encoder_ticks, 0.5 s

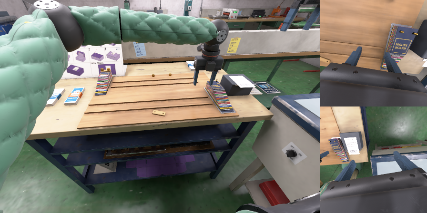R joints 0 113 14 92 114 -102 7, 599 -717 309, 0 0 -100, 0 -100 0, 110. L joints 108 -6 -95 87 108 -84 77, 614 -356 93, 1 0 -100, -24 -97 0, 66. Torso joints 472. Camera 142 -28 400, 74 -18 -65, -24 -97 0
2053,3333,2210,3092,3342,883,2130,110,3277,1981,968,3038,3272,1092,2929,66,472

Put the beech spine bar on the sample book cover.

2053,3333,2209,3091,3341,882,2129,110,3281,2122,977,3232,3264,1094,2901,66,472
